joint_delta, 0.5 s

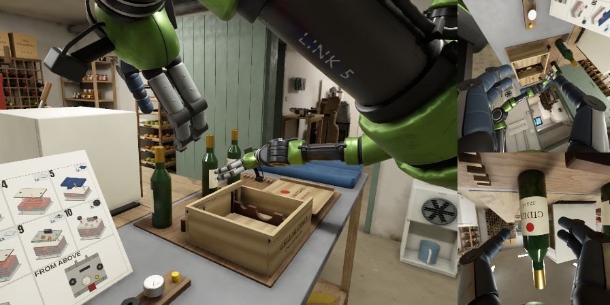R joints 27 -1 81 -66 -27 -34, 593 -492 121, 89 -16 -43, 18 98 0, 78, tips 0 -48 145, 12 47 147, -12 47 147. L joints 8 24 101 60 -85 161, 615 116 371, -3 -60 -80, 76 -53 38, 70, tips 0 44 145, 12 -43 147, -12 -43 147. Torso joints 805. Base. Camera 509 452 408, 7 -97 -23, -100 -7 2

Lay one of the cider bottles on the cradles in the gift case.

R482573379398500621492t500505500i500495500m500496500 L500499502500500500501t500499500i500499500m500499500 B500500500
